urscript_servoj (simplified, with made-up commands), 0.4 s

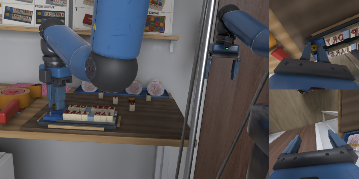R joints -14 27 85 0 -113 14, 571 -93 137, 0 0 -100, 0 100 0, 94. L joints 42 4 103 0 -106 108, 361 463 49, 0 0 -100, -51 -86 0, 25. Torso joints 773. Base. Camera -300 190 288, 97 4 -25, 6 -100 6
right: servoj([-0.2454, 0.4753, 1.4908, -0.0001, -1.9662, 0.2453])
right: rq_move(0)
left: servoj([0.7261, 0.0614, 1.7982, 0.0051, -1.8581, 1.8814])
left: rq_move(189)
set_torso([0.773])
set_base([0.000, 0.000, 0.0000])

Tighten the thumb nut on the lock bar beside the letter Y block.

right: servoj([-0.2463, 0.4757, 1.4905, -0.0005, -1.9664, 0.2461])
left: servoj([0.7301, 0.0620, 1.7961, 0.0069, -1.8553, 0.9453])
left: rq_move(221)
